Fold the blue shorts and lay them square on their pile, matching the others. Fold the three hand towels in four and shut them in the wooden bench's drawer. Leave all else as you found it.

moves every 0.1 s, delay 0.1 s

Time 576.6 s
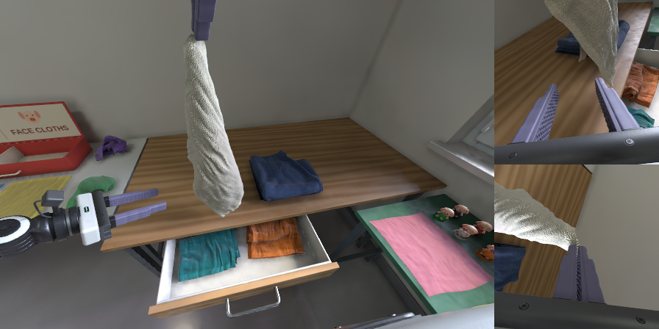C542 R481503342467567566470426560002e575480287 L437601325570538561566500425056e370557213 E488542

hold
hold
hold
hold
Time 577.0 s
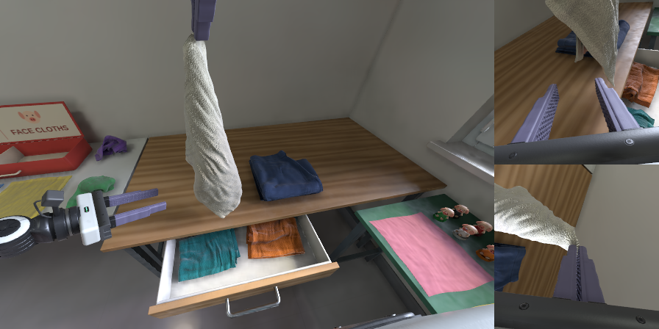C542 R481503342467567566470426560002e575480287 L437601325570538561566500425056e370557213 E488542

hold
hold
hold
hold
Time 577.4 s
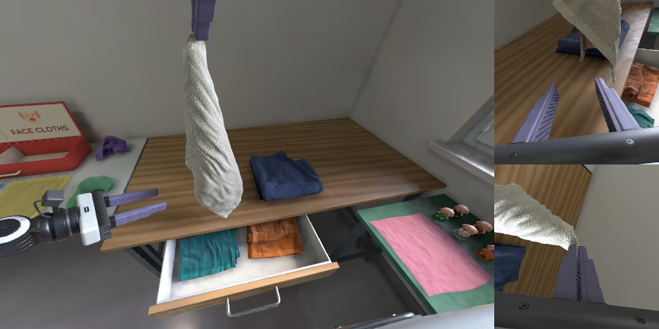C542 R481503342467567566470426560002e575480287 L437601325570538561566500425056e370557213 E488542

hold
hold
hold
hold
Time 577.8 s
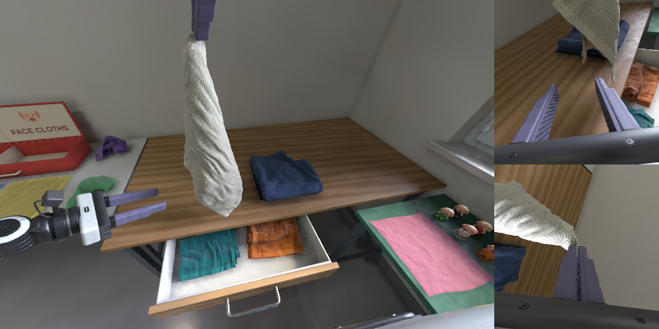C542 R481503342467567566470426560002e575480287 L437601325570538561566500425056e370557213 E488542

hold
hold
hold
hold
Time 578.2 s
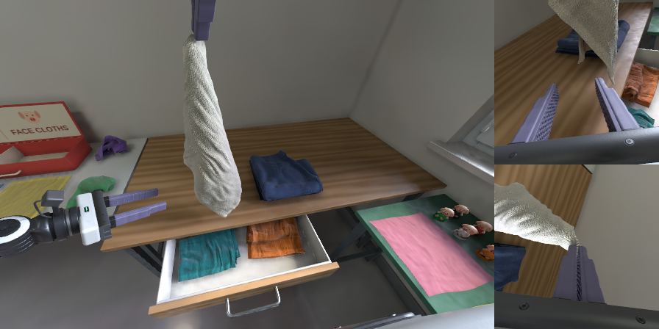C542 R481503342467567566470426560002e575480287 L437601325570538561566500425056e370557213 E488542

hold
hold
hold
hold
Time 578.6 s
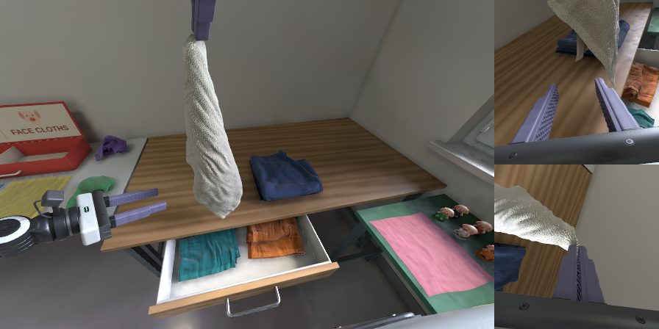C542 R481503342467567566470426560002e575480287 L437601325570538561566500425056e370557213 E488542

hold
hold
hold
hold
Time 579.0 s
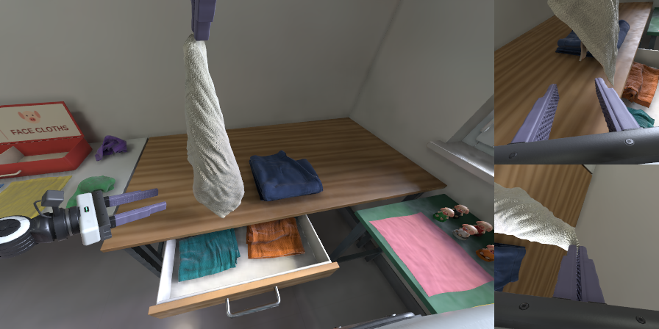C542 R481503342467567566470426560002e575480287 L437601325570538561566500425056e370557213 E488542

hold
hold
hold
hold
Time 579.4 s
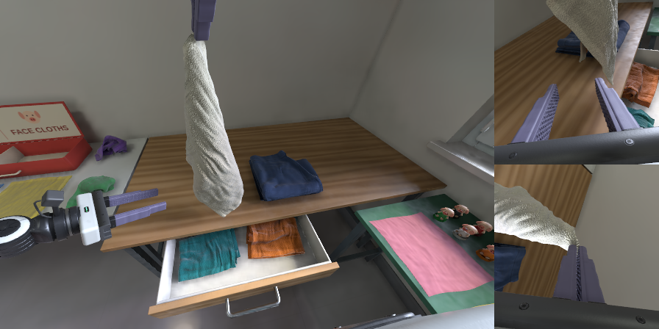C542 R481503342467567566470426560002e575480287 L437601325570538561566500425056e370557213 E488542

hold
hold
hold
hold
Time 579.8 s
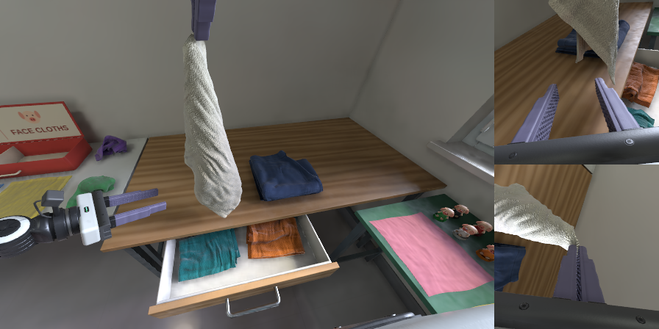C542 R481503342467567566470426560002e575480287 L437601325570538561566500425056e370557213 E488542

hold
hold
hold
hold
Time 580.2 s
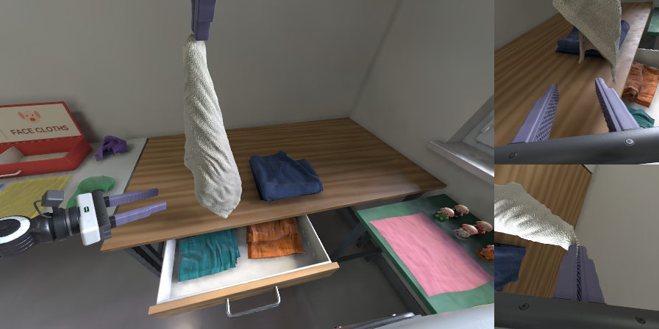C542 R481503342467567566470426560002e575480287 L437601325570538561566500425056e370557213 E488542

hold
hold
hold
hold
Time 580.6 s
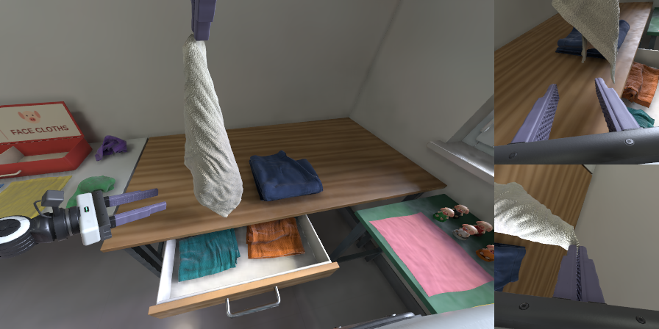C542 R481503342467567566470426560002e575480287 L437601325570538561566500425056e370557213 E488542

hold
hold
R501500498501497500500 L500498497500501500500
R503500497501494501500 L501496494500502500500
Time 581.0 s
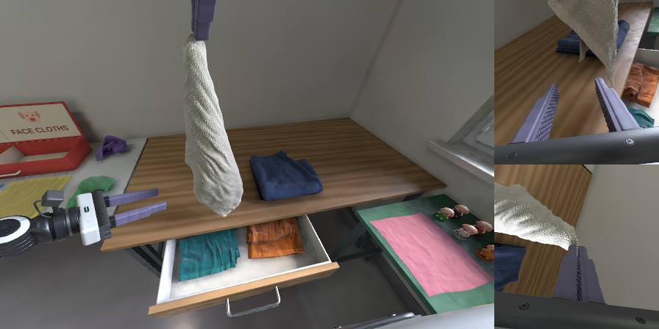C542 R481503341467567566470426560002e576480287 L437601324570538561566500424056e369557213 E488542

R505500496501490502500 L501493491500503501500
R506500495501488502500 L501492489500504501500
R506500494501487501500 L501491488500505500500
R506500494501486501500 L501492487500505500500
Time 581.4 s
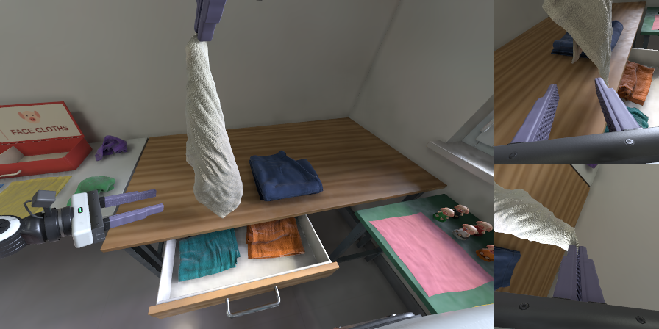C542 R483503340456565561463424554002e584485289 L437598320573538557562500421056e369554211 E488542

R505500494501486502500 L501492487500505501500
R506500494502487502500e520513501 L501492487499505501500
R506500494502487501500e519513500 L501492487499505500500
R506499494501486501500e517515502 L500492487500504500500
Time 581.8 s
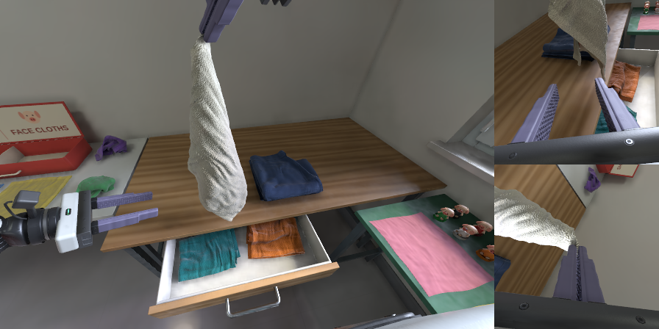C542 R486503337443563553454422543002e593492290 L437594315576539551556500417056e368551208 E488542

R506500494501486501500 L501492488500504500500
R506500494501487502500 L502491489500505500500
R506500494502487502500 L502491488500505501500
R506500494502487501500 L502491489500505501500
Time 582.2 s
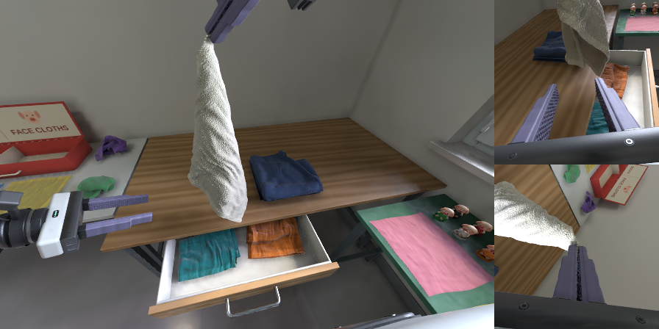C542 R489503334432561541449421532002e600499292 L438590309579540546550501413056e367547206 E488542

R506500494501486501500 L503491489499505500500
R505500494501486501500 L503491490499504500500
R505500495501487502500 L504491491500504500500
R504500494500487502500 L506491491500504501500
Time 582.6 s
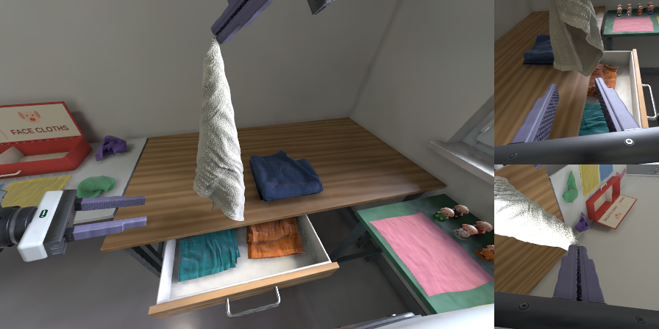C542 R491503332424559527445419519002e603505293 L439587305582541541544500410056e367545205 E488542

R504500494500487501500 L507491491500503501500
R505500495500486501500e500507503 L507491492500503500500
R505500495500486501500 L509490492500503500500
R504500495500487501500 L510490492500503500500
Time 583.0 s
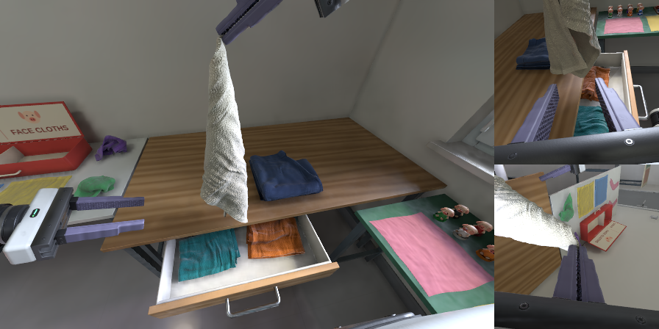C542 R493503329419557511444418508002e603509295 L442582301583541537540501408056e367543204 E488542

R504500495500487501500 L510490492499503500500
R504500495500487501500 L510490492499503501500
R504500495500486501500 L510490492500503501500
R504500494500486502500 L511490492500504500500
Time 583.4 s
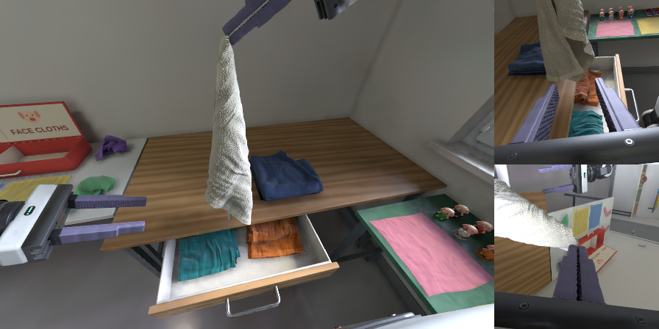C542 R495503327417556495444417497002e600512298 L447578297584543533536500407056e367542204 E488542

R505500495500487502500 L511490492500504500500
R505500495500487501500 L511490493500503500500
R505500495500487501500 L510490492500503501500
R505500495500487501500e488499506 L510490492500503501500
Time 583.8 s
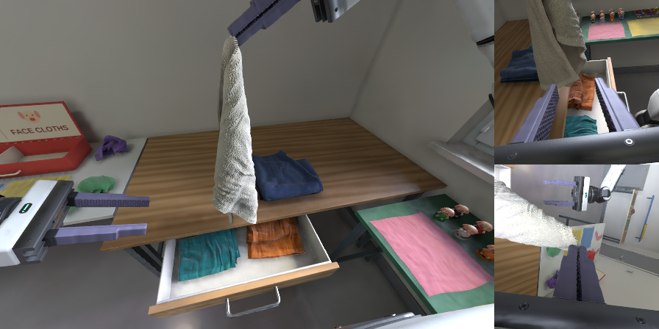C542 R497503325419554478448416486002e595514301 L451574294586543528531500405056e367542205 E488542

R504500496500489501500 L508492494500502500500
R503499497500493501500 L506495496500502500500
R501500499500497500500
hold
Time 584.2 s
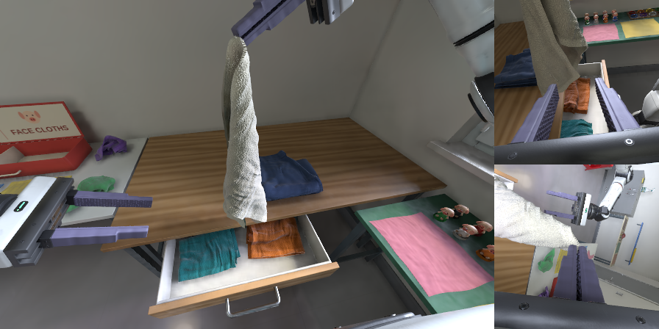C542 R499503323422553467451415479002e592514303 L454571292586544526528501404056e367542205 E488542

hold
hold
hold
hold
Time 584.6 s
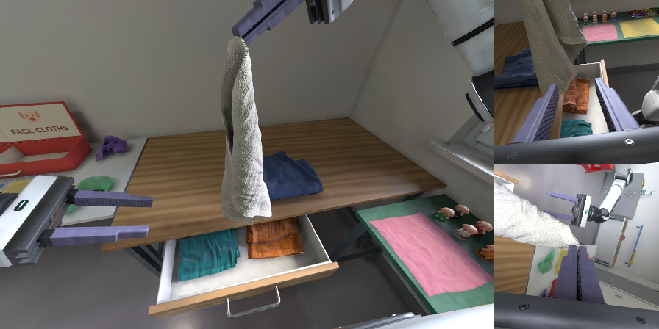C542 R499503323422553467451415479002e592514303 L454571292586544525528501404056e367542205 E488542

hold
hold
hold
hold
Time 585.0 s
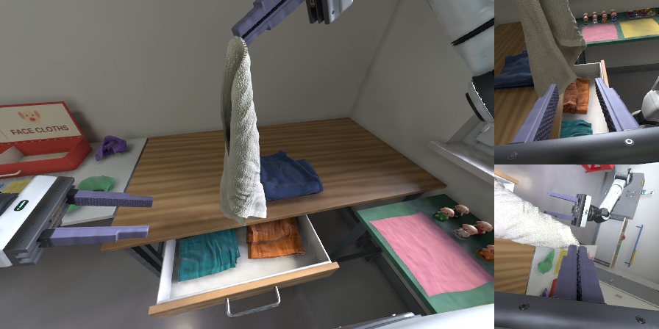C542 R499503323422553467451415479002e592514303 L454571292586544525528501404056e367542205 E488542

hold
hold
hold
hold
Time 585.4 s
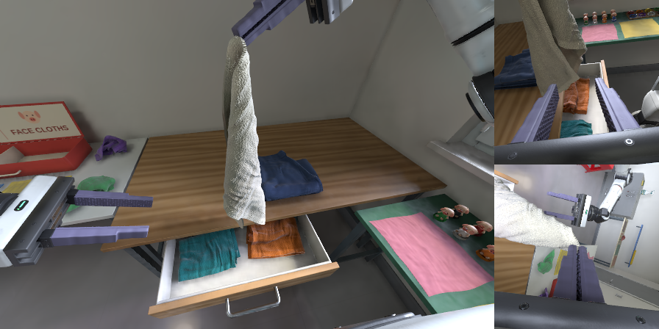C542 R499503323422553467451415479002e592514303 L454571292586544525528501404056e367542205 E488542

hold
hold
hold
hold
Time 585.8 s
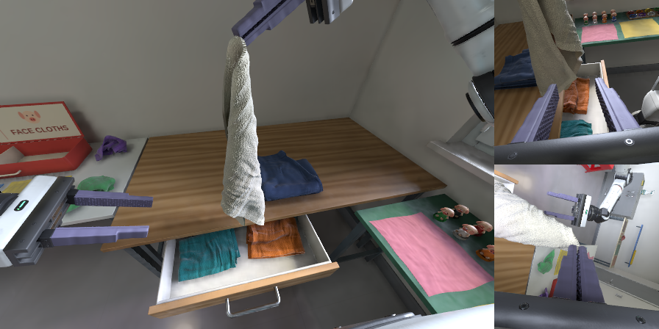C542 R499503323422553467451415479002e592514303 L454571292586544525528501404056e367542205 E488542

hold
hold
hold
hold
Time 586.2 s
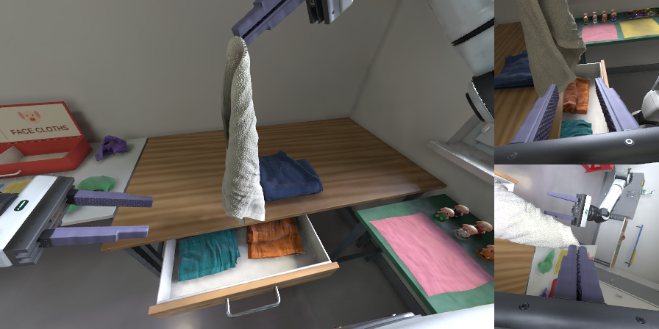C542 R499503323422553467451415479002e592514303 L454571292586544525528501404056e367542205 E488542

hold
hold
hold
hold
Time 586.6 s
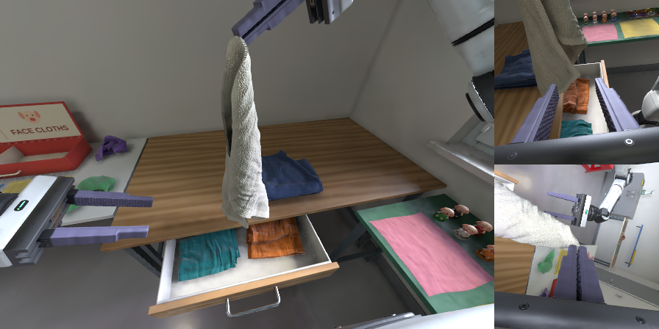C542 R499503323422553467451415479002e592514303 L454571292586544525528501404056e367542205 E488542

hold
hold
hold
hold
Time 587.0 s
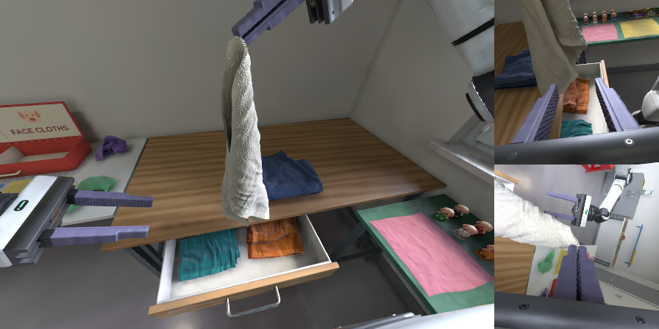C542 R499503323422553467451415479002e592514303 L454571292586544525528501404056e367542205 E488542

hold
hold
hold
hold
